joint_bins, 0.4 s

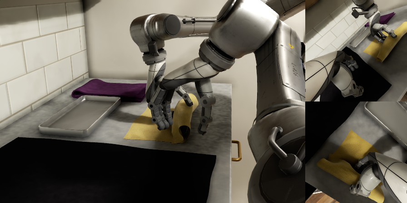R joints 45 40 -48 93 69 -104 50, 551 -220 45, -78 -3 -63, 63 2 -78, 40, tips 14 22 134, 24 77 135, 6 79 135, -11 75 132. L joints 38 27 -65 127 12 -96 68, 506 8 101, 0 0 -100, -97 25 0, 59, tips 12 -13 134, 25 -88 136, 7 -89 135, -11 -90 131. Torso joints 845. Base. Camera 415 616 354, 24 -92 -32, -97 -24 -2

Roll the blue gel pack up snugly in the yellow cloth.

122 136 127 148 99 152 134 127 128 123 128 128 135 129 128 133 129 128 137 128 128 128 128 128 128 128 128 146 128 128 128 128 128 128 128 128 128 128 128 128 128 128 128 128
